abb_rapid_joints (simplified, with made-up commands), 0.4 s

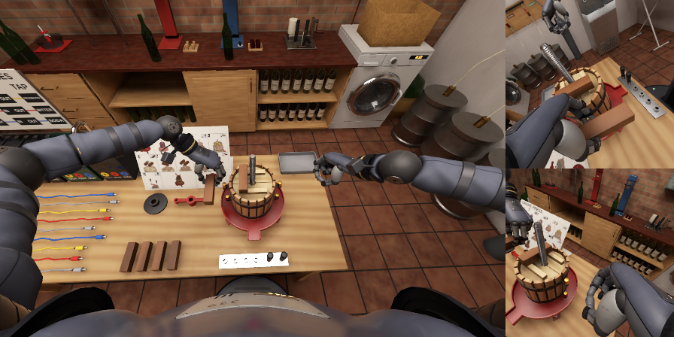R joints 75 75 -101 125 56 -30 57, 437 -198 323, -10 38 -92, 97 26 0, 0, tips 17 40 106, 19 51 107, 6 44 68, -10 41 61, -21 40 55. L joints 71 43 -95 86 112 -59 -53, 473 148 253, -23 8 -97, -2 100 8, 25, tips 15 -26 124, 24 -66 125, 6 -66 125, -10 -43 56, -22 -42 51. Torso joints 871. Base. Head 0 55. Camera 122 0 831, 57 0 -82, 0 -100 0
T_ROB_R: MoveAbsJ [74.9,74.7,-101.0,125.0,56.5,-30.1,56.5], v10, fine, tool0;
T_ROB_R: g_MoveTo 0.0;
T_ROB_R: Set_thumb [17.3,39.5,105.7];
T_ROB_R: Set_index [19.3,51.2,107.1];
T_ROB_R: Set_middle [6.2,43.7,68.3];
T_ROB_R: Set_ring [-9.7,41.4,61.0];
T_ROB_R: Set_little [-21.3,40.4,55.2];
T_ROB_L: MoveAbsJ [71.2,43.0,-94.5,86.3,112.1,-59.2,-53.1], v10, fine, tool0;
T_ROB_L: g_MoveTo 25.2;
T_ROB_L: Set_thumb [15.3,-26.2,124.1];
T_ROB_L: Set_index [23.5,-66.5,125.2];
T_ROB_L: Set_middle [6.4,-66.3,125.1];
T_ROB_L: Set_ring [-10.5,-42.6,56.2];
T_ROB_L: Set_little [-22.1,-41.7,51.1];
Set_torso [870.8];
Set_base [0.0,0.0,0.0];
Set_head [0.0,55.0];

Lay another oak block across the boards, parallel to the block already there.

T_ROB_R: MoveAbsJ [75.0,74.7,-101.0,125.0,56.7,-30.1,56.4], v10, fine, tool0;
T_ROB_R: g_MoveTo 0.4;
T_ROB_R: Set_thumb [17.5,40.6,105.1];
T_ROB_R: Set_index [19.5,49.4,106.7];
T_ROB_R: Set_middle [6.2,43.8,68.3];
T_ROB_R: Set_ring [-9.8,41.6,61.4];
T_ROB_R: Set_little [-21.0,40.4,55.3];
T_ROB_L: MoveAbsJ [78.0,30.7,-92.3,72.5,117.1,-66.4,-51.2], v300, fine, tool0;
T_ROB_L: g_MoveTo 10.2;
T_ROB_L: Set_thumb [16.1,-41.9,119.9];
T_ROB_L: Set_index [22.7,-59.0,123.4];
T_ROB_L: Set_middle [5.7,-57.8,122.1];
T_ROB_L: Set_ring [-10.3,-42.4,56.2];
T_ROB_L: Set_little [-21.6,-41.4,51.1];
